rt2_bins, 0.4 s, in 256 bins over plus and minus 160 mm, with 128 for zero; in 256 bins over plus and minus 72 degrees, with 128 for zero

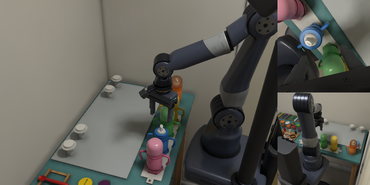R 290 88 160, 0 1 -100, 97 -23 0, 71. Base. Camera -20 899 883, 37 -73 -58, -90 -44 -1

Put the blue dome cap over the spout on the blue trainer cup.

0 160 66 141 128 128 107 91 128 128 128
